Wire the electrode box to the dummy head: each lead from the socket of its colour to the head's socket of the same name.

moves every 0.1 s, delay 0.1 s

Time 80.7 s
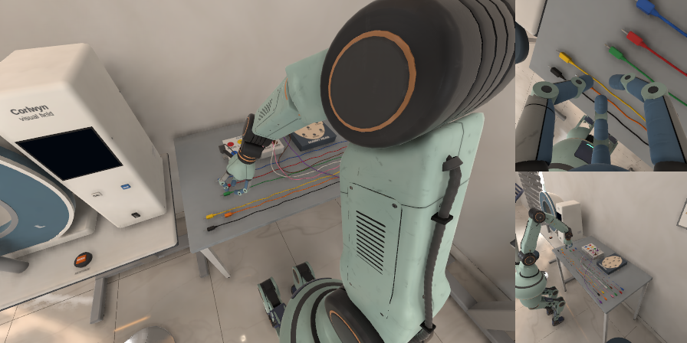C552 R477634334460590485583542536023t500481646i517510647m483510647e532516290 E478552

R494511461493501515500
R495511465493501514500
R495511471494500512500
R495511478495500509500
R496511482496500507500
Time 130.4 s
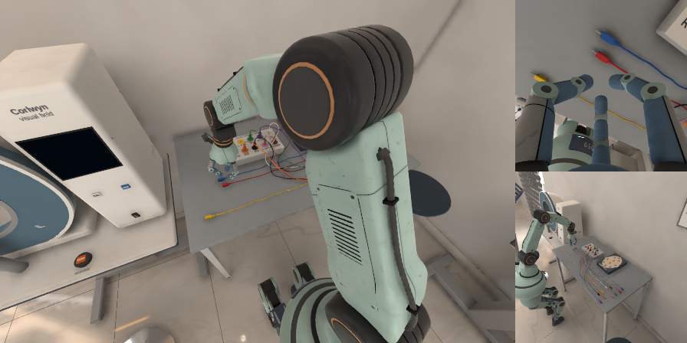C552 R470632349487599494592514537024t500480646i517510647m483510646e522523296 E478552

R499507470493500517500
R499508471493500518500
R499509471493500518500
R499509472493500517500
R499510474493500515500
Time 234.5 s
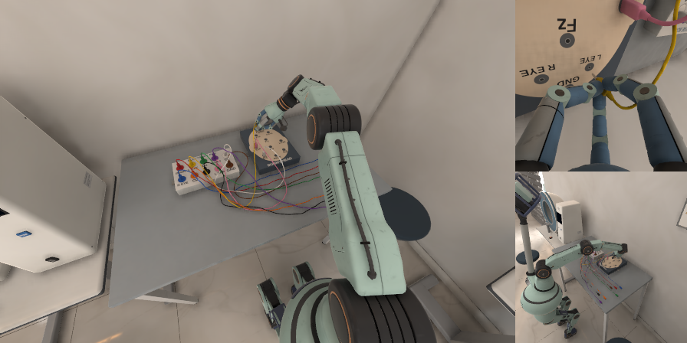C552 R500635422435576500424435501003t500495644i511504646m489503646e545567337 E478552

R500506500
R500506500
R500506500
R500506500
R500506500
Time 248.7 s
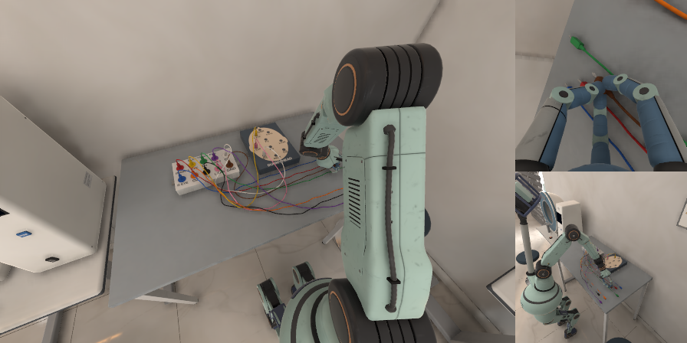C552 R586649378565571526434570473002t500497645i512504647m489504647e544531314 E478552

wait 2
R500500500
hold
Rt500507495i484494490m517493490
Rt500503498i494498497m506497497
Rt500499500i501500500m499500500
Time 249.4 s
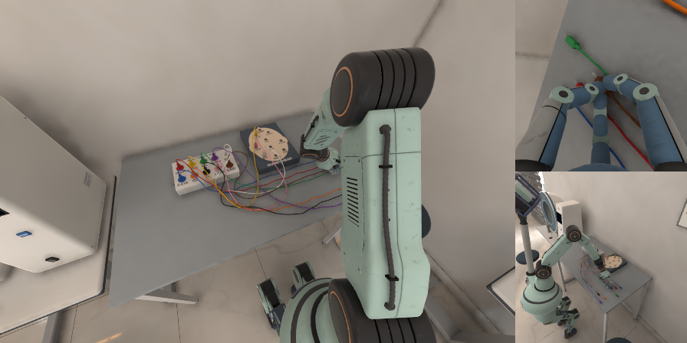C552 R587651378565571526434570473002t500497645i512504647m489504647e544533316 E478552

Rt500497500i502501500m497501500
Rt500495500i504502500m496502500
Rt500484501i508507499m492506499
Rt500487502i506506500m494505500
Ri501504500m498503499
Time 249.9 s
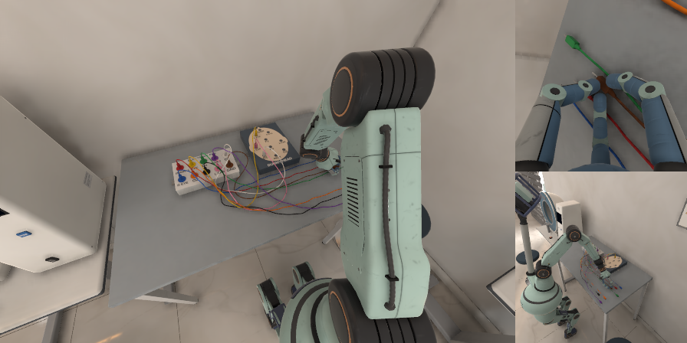C552 R587651378565571526434570473019t500486645i518508646m483508647e544533316 E478552

Rt500497501m501501500
Ri498500500
R500499500
R498495500
R495490499
R489486498
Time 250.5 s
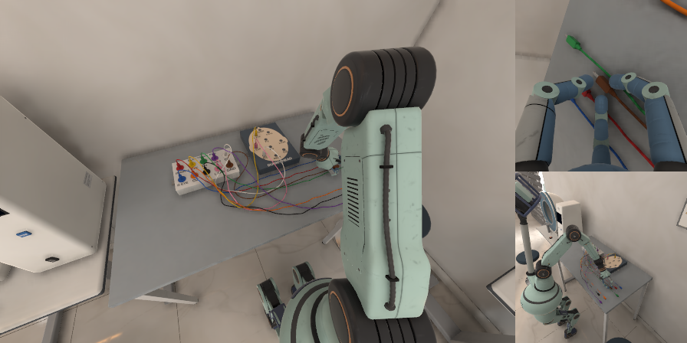C552 R586650378565571526434570473024t500481647i518510646m483510647e544532315 E478552

R484485497500499500500
R482487497
R483490497
R487496498
R492502499
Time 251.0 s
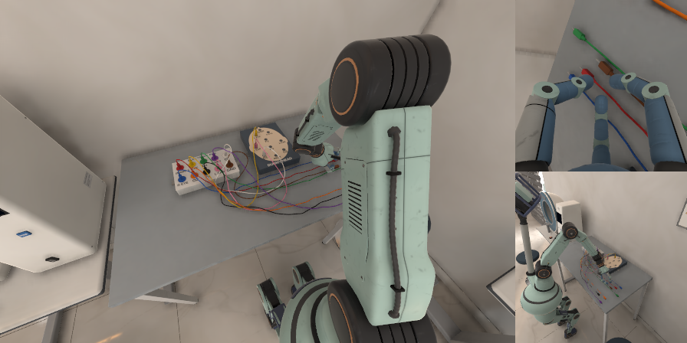C552 R578643377565571526434570473024t500481647i518510646m483510647e541528310 E478552

hold
R499501500
hold
hold
R505502500
R511504501
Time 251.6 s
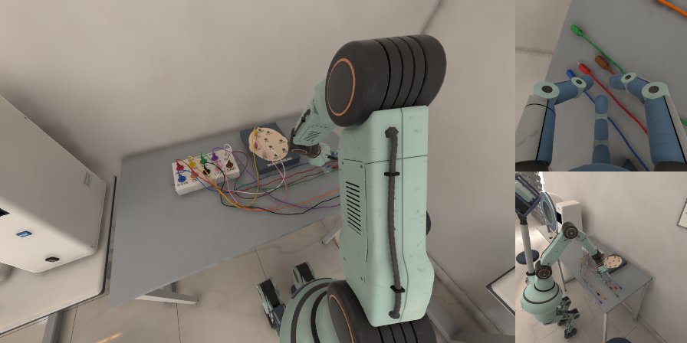C552 R576644376565571526434570473024t500481647i518510646m483510647e540528310 E478552

R516505502
R519507502
R519508502
R517509503
R511511502
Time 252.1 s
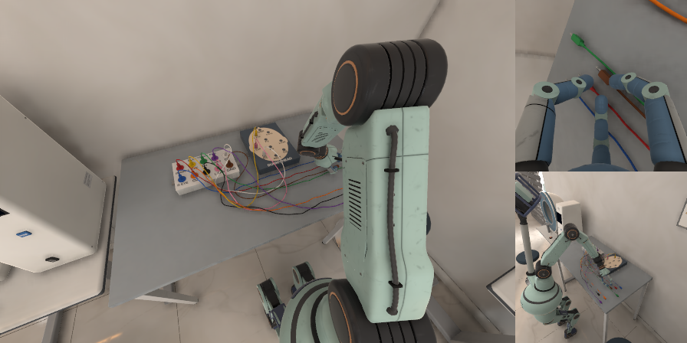C552 R585647377565571526434570473024t500481647i518510646m483510647e543530312 E478552

R505512501
R501510501
R500507500
R499504500
hold
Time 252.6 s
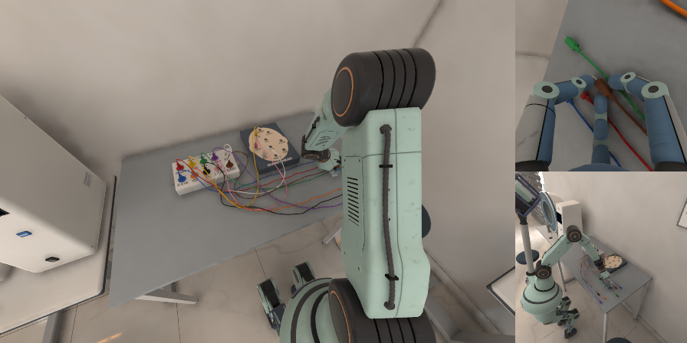C552 R588652378565571526434570473022t500481647i517509646m483508646e545533316 E478552

Ri500503501
Rm499504501
Ri500504501
Ri500505501m499505501
R500503501
Rm499506502
Ri500506502
Ri500507502m498507502
Rm498508502
Rt500505500i495503502m503503502
R500503501500500500500i496501501m504501501
Rt500505500i495500501m504500501
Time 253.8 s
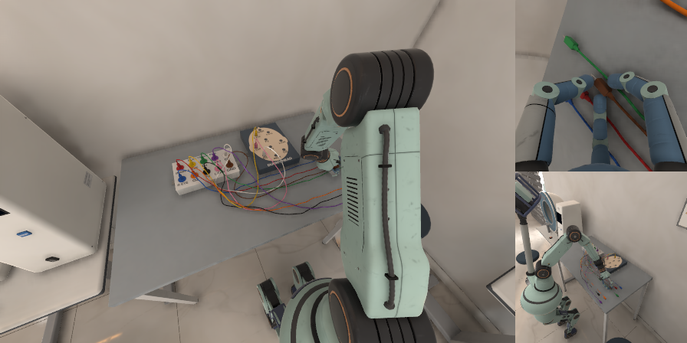C552 R587652378565571526434570473021t500481647i517507646m484507646e545534316 E478552

R501503500t500505500i494499500m505499500
Rt500505500i495499500m505499500
R501502500t500505500i499502500m501502500
Rt500505500
Rt500503498i494500498m506500498
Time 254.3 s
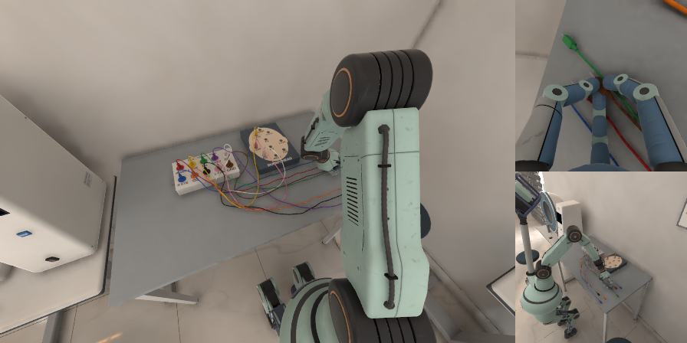C552 R587653378565571527434571473008t500489647i512504647m487504647e545534316 E478552

Rt500508495i487495494m513495494
Rt500513492i480491489m520491489
Rt500514492i479490487m521491487
R500497500
R500493500
R500488500
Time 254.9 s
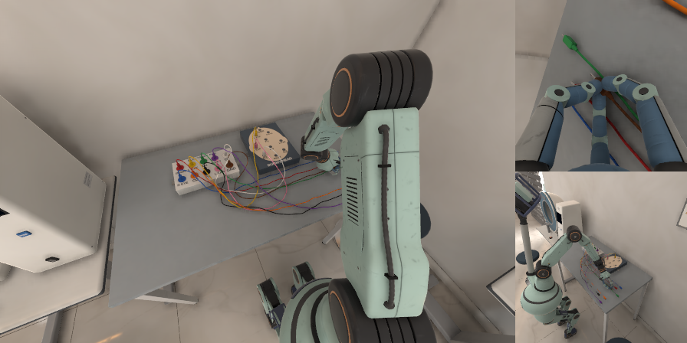C552 R587652378565571526435571473003t500494645i511503646m488503646e545534316 E478552

R499485500
R498485499
R497485499
R497488499
R498491499
